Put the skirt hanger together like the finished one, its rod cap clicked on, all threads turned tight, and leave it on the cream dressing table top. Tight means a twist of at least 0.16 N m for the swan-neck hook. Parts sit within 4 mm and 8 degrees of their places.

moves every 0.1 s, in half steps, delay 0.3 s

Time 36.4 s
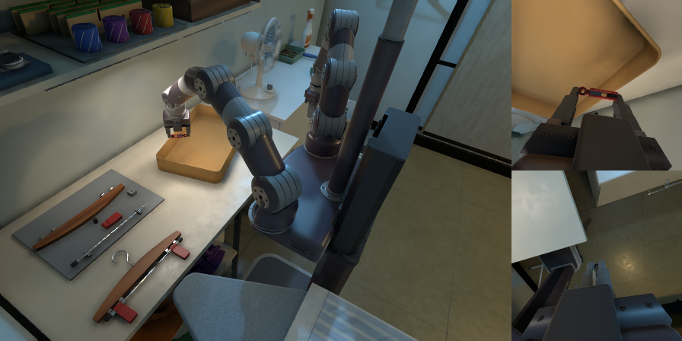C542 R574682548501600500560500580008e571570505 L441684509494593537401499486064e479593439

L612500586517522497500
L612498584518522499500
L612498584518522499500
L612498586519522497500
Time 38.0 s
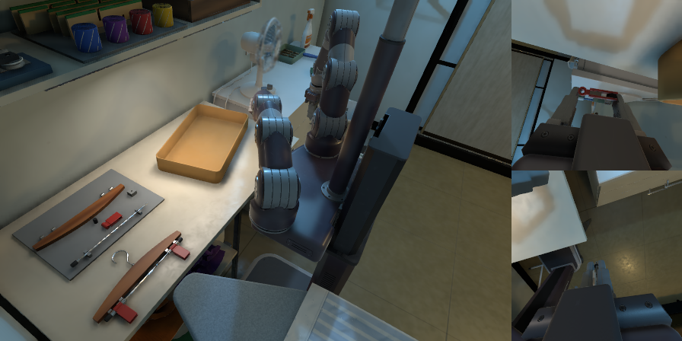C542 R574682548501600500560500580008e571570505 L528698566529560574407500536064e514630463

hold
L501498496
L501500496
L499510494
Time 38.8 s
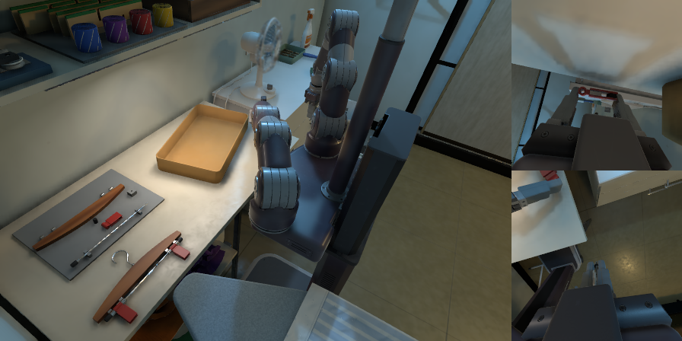C542 R574682548501600500560500580008e571570505 L528706566529559575407500536064e514636462

L501508496
hold
L501500496
hold
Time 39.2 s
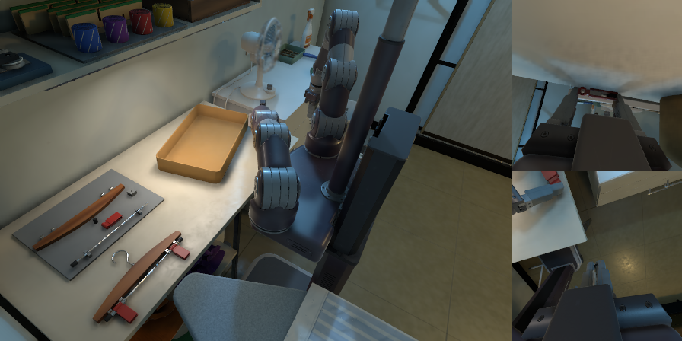C542 R574682548501600500560500580008e571570505 L527710566529559575407500535064e514639462

hold
L501500496500500500518
hold
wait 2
L503490496
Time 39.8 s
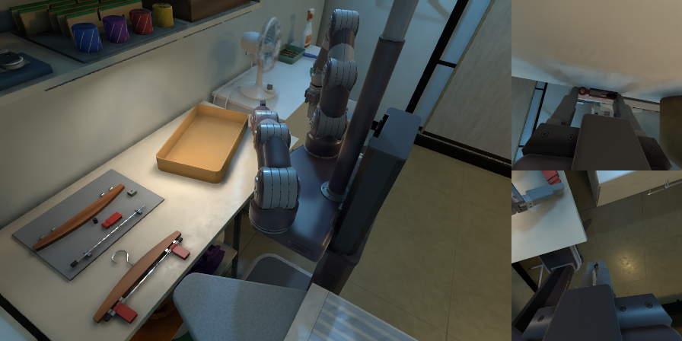C542 R574682548501600500560500580008e571570505 L527710566528559576406500535082e514639462

L503470496
L501442496
L501418494
L481412484493500505500
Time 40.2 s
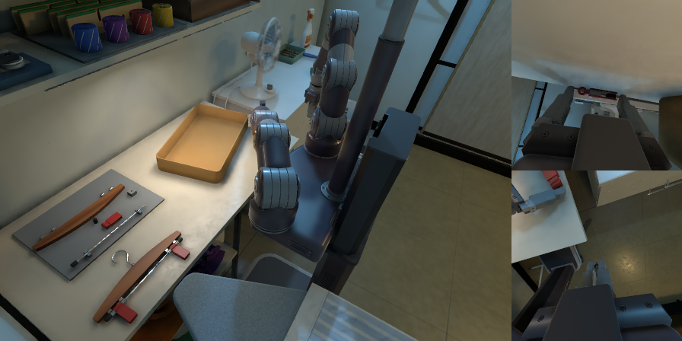C542 R574682548501600500560500580008e571570505 L527707566529559575406500535082e514637462

L444422465483500513500
L410444448476500520500
L390468436471502525500
L381482429468502529500
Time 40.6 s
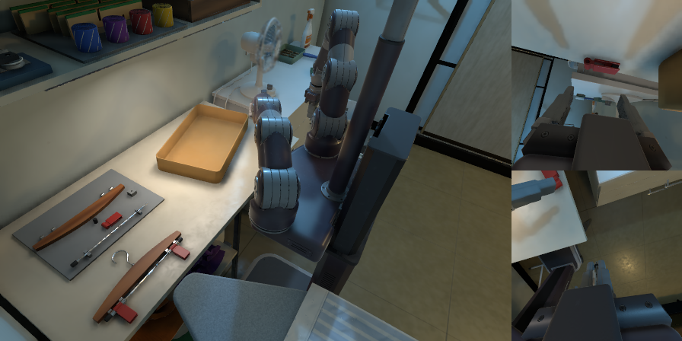C542 R574682548501600500560500580008e571570505 L524692564527562574406499535082e512618461

L380486424468504529500
L383488419470508527500
L387494411477514526500
L393498409481520525500
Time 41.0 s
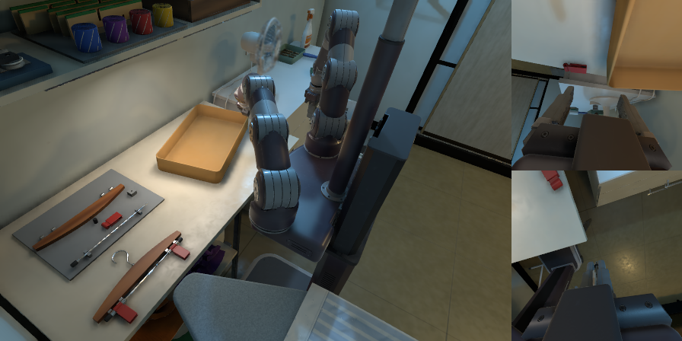C542 R574682548501600500560500580008e571570505 L501686551515579559408489538082e503604457

L394498407481522525500
L394498405481524525500
L396498405483524523500
L398500405484524521500
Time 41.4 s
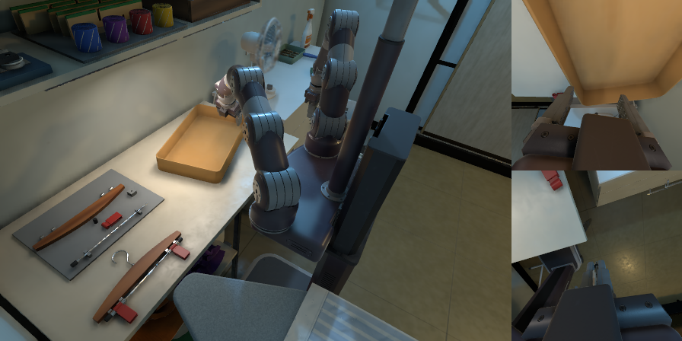C542 R574682548501600500560500580008e571570505 L477685533505589545417479551082e493597450

L398500403486524522500
L401502402488526520500
L403502400488526518500
L405502401490526519500
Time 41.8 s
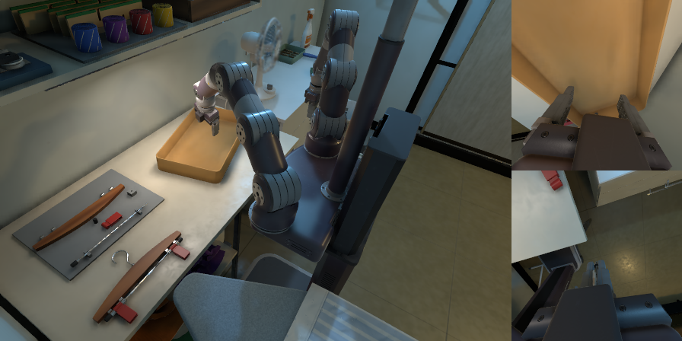C542 R574682548500600500560500580008e571570505 L455685513497594534431474568082e484592442

L405504401491528517500
L405504399491528517500
L407504399491528517500
L412508396490530519500
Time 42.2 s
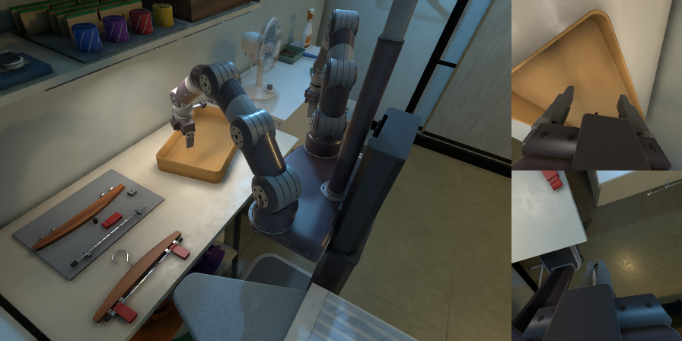C542 R574682548500600500560500580008e571570505 L434685493491595529450470581082e475590432

L419514391488534518500
L424518386488536518500
L428520385488538520500
L429520383486540520500
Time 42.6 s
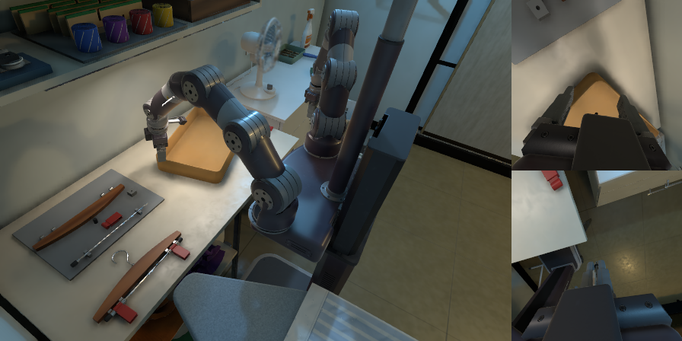C542 R574682548500600500560500580008e571570505 L415687471485596525473471592082e467590422

L430518385486538520500
L431520383486538518500
L435520382484540517500
L441520379483542515500
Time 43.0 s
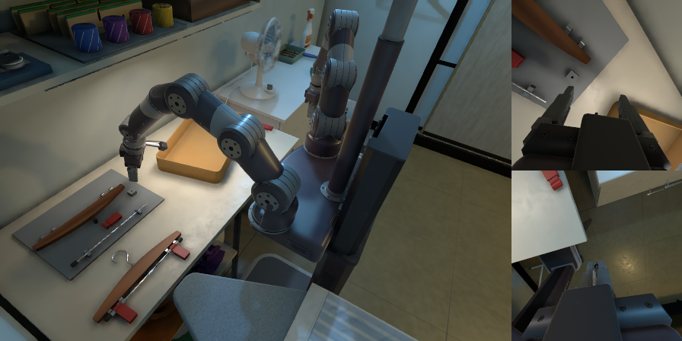C542 R574682548500600500560500580008e571570505 L399691447479595522505478597082e459592410

L443518381483540515500
L454522400486534512500
L467530427488526508500
L482528456491514506500
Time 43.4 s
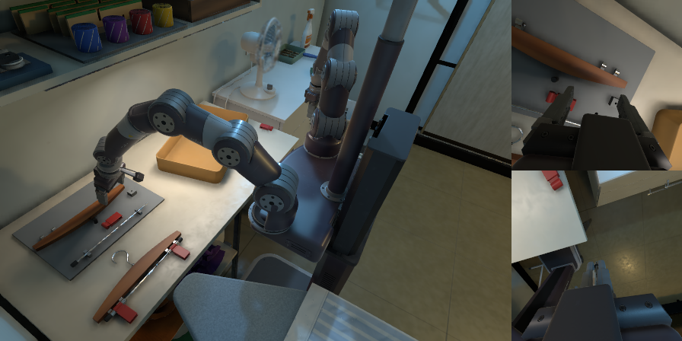C542 R574682548501600500560500580008e571570505 L385696422474595520536491593082e452598398

L494514480
hold
L500498498500500500500
hold
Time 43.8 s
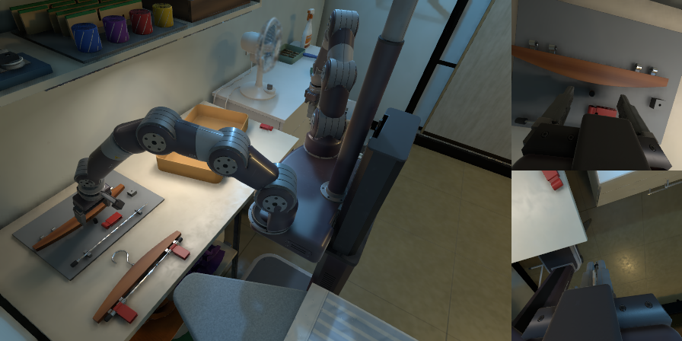C542 R574682548501600500560500580008e571570505 L379702409472595517551499586082e449603393

hold
L500512498500500502460
L499526496500502502460
L498528498500502500461
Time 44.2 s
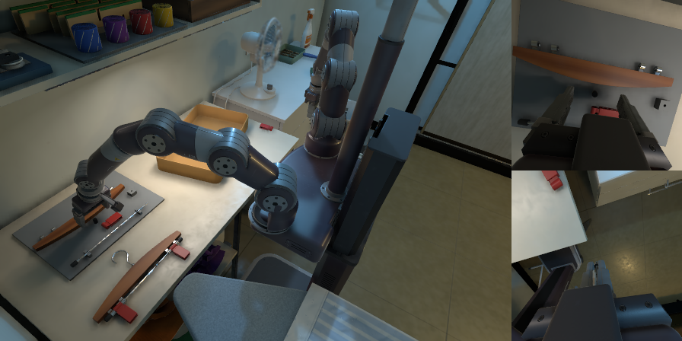C542 R574682548501600500560500580008e571570505 L379702409472595517551500586082e448603393

L500522498
L502514498
L502508498
L502504498
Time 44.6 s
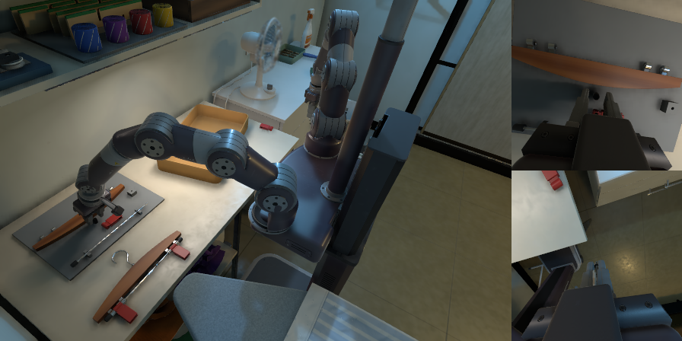C542 R574682548501600500560500580008e571570505 L378707409472595517552500586028e447607393

hold
hold
L500498500
L500498500500500500472
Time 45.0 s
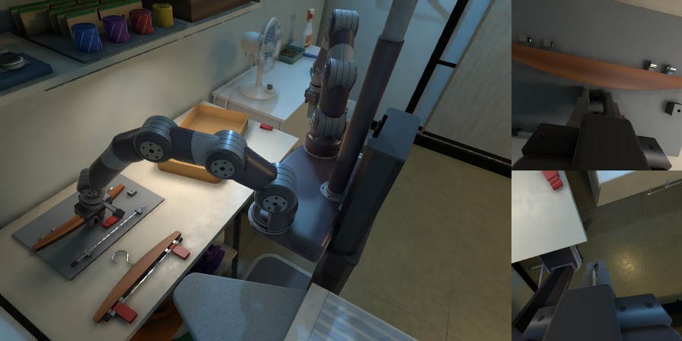C542 R574682548501600500560500580008e571570505 L378709408472595517552500586028e446608393

hold
hold
hold
L502494498
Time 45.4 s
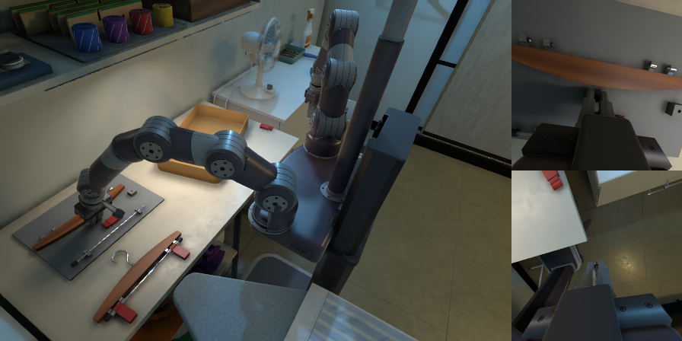C542 R574682548501600500560500580008e571570505 L378709409472595517552500586012e446608393

L502480498
L504462503
L513446517500502500500
L528436536500508500500
L548446570500516500500
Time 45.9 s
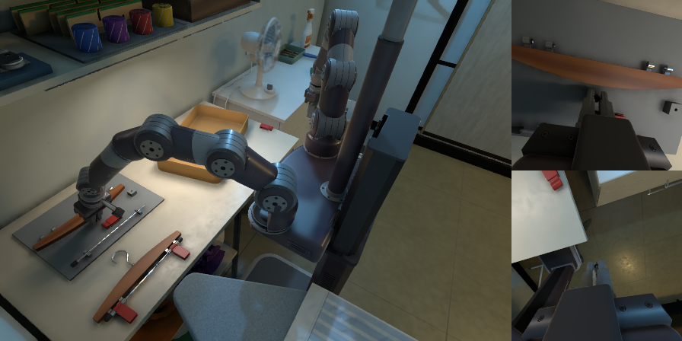C542 R574682548501600500560500580008e571570505 L378705409472595517552500586012e448605393

L567462600500522500500
L575472612500524498500
L578474615502526498500
L580478613502526498500
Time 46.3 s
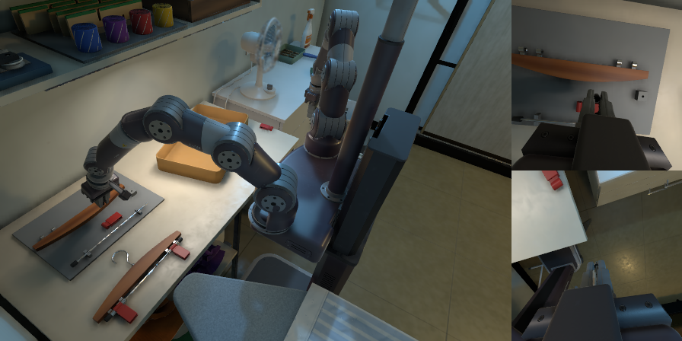C542 R574682548501600500560500580008e571570505 L390693426474594520562501579012e455594400

L585480612500526498500
L589484609500528498500
Re500500498 L592490605502528498500e539480550
L595494601502528498500
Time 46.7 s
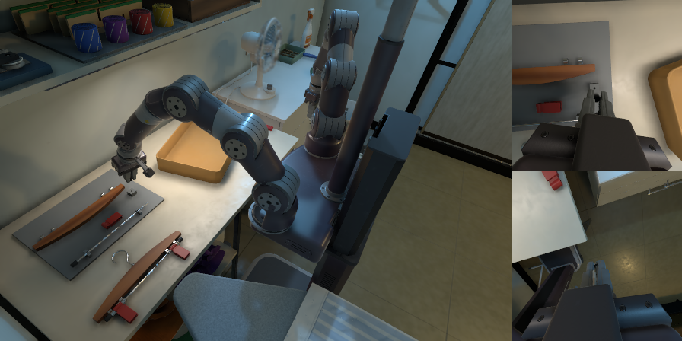C542 R574682548501600500560500580008e571570505 L405689448478595524574501567012e464588411

L595492601502528498500
L595492601502528500500
L596494604500528500500
L599496602500526498500
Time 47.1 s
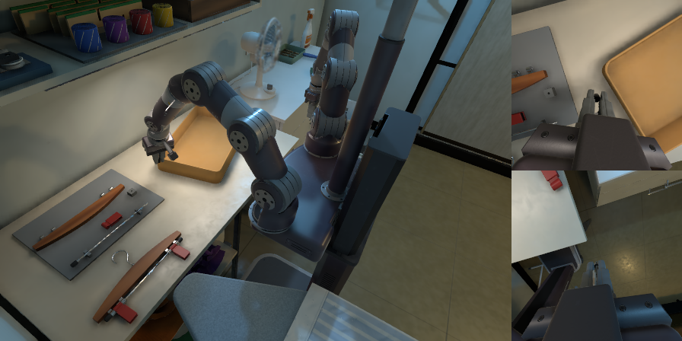C542 R574682548501600500560500580008e571570505 L427687473484594528587500549012e473584422

L599498598502526498500
L600498596502526498500
L602498597502526498500
L600498596502526498500
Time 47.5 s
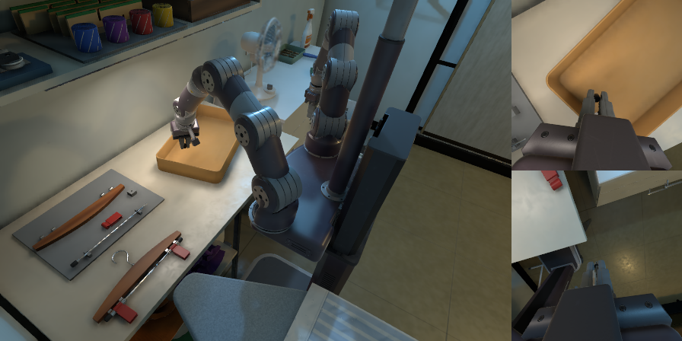C542 R574682548501600500560500580008e571570505 L446687492489595530594501533012e483585433

L602500597502526498500
L602500597500526498500
L605500593500526500500
L610504584502524500500
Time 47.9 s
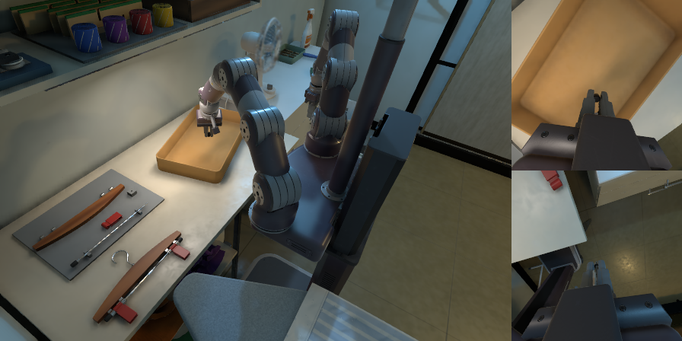C542 R574682548501600500560500580008e571570505 L467687513495595532599500515012e493590444

L618506577502522498500
L618506573502522498500
L615512571502522498500
L600536562502518498500
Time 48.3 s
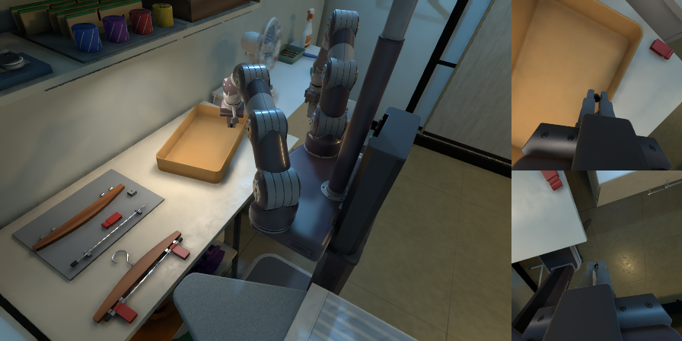C542 R574682548501600500560500580008e571570505 L494688534501595532600500495012e504600454

L579562547502514498500
L546576527
L517578507
L502562498
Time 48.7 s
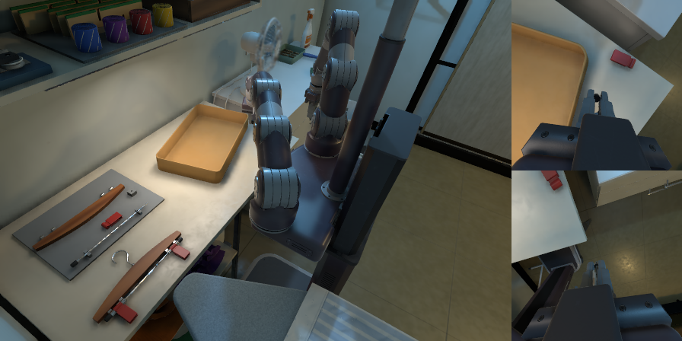C542 R574682548501600500560500580008e571570505 L512695546505595531599500483012e513616462

L498544498
L501528496
L501518496
L500508498
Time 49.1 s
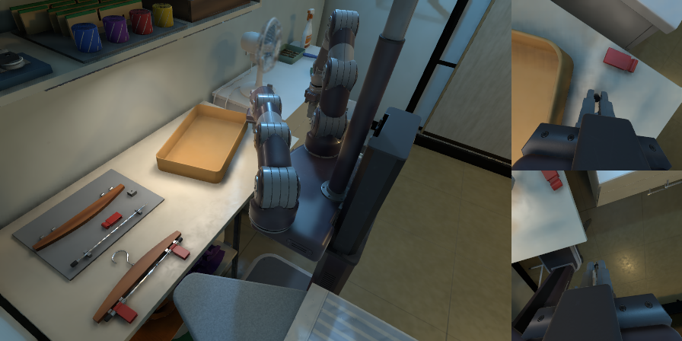C542 R574682548501600500560500580008e571570505 L514710547506595532598500482012e514627465

hold
hold
L501502496500502500518
hold
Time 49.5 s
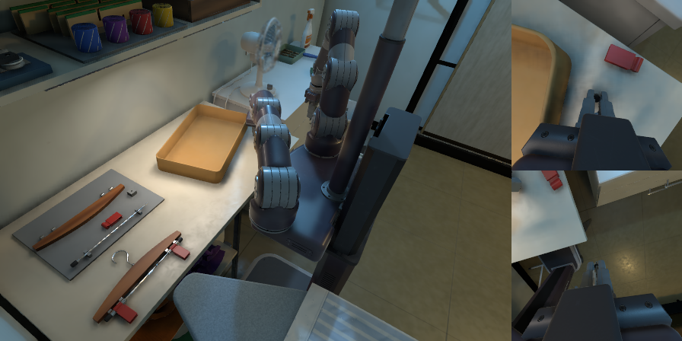C542 R574682548501600500560500580008e571570505 L515711547506594532598500482012e514629465

hold
hold
hold
hold
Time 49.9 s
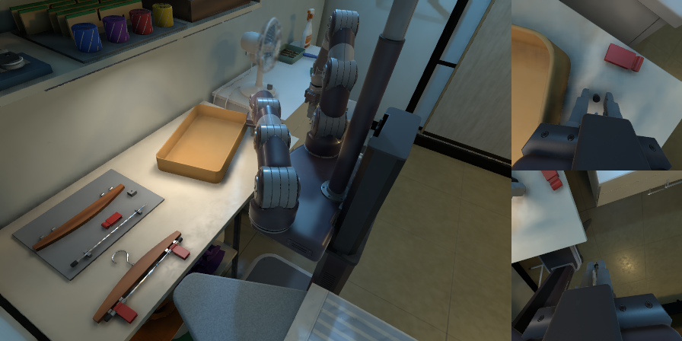C542 R574682548501600500560500580008e571570505 L515711547506595532598500482030e514629465

hold
hold
L499498496
hold
L499498496
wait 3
R500488498e500492502 L501488496e502490500
R500472498e500476502 L501474496e502474500
R501458496e501460506 L500458498e502460500
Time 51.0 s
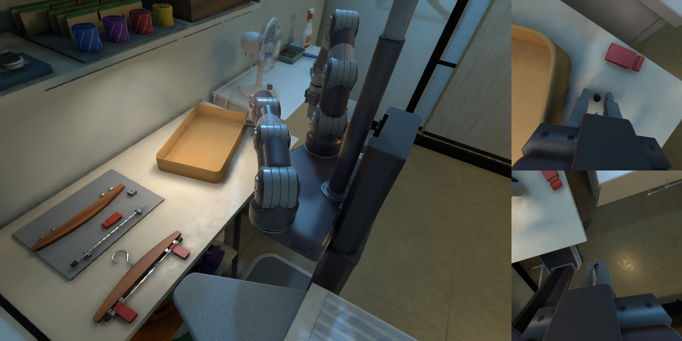C542 R574682548501600500560500580008e571570505 L514712547506595532598500482030e514629465

R501448496e501452504 L501448496e502452500
R501442496e500450498 L501442496e502448498
R500444498e500452498 L501444496e502450498
R500450498e502454502 L501448496e502456500
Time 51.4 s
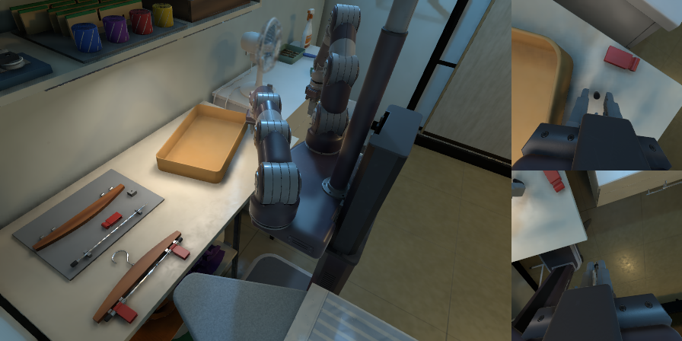C542 R574674548501600500560500580008e571562505 L514703547506595532598500482030e514620465

R500458498e501458506 L500456498e502462500
R500468498e502466511 L500470498e502472502
Re500482508 L501486496e502488500
hold
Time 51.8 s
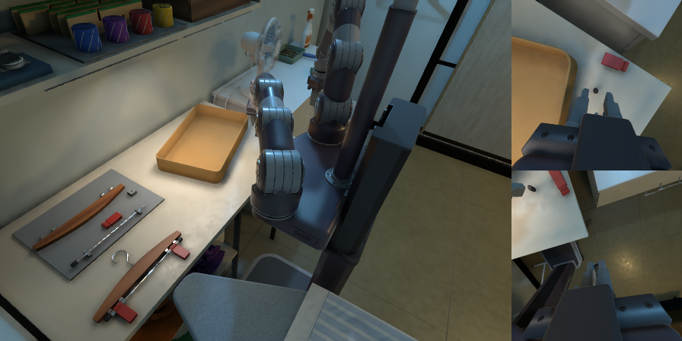C542 R574663548501600500560500580008e571552504 L514692547506595532598500482030e514609465

R501498496
L500494498
hold
L499496496500500500524
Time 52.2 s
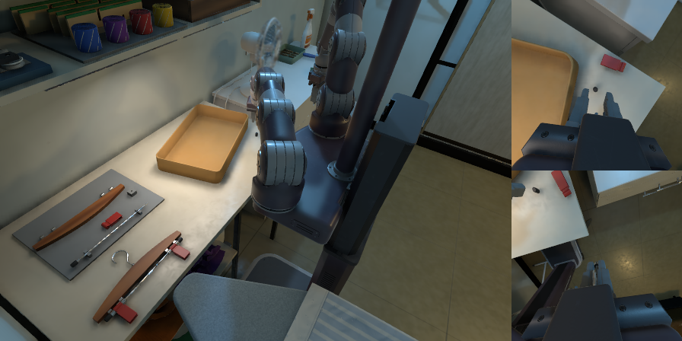C542 R574662548501600500560500580008e571549505 L514691547506595532598500482030e514608465

L491492484
L477486469
L459482449
L443482434
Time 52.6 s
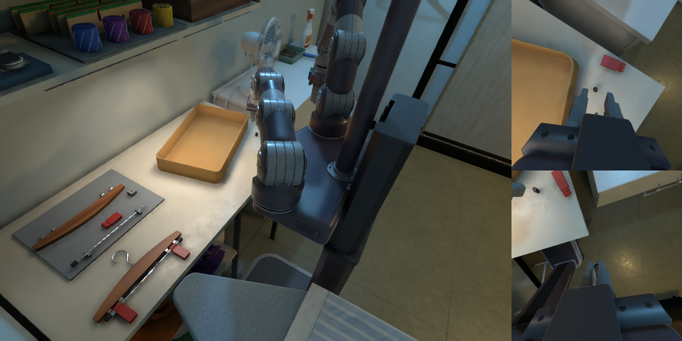C542 R574661548501600500560500580008e571549505 L513691546506595532598500482054e513606465

L429486423
L420494420498502502500
L416498417495504503500
L412500416493506505500
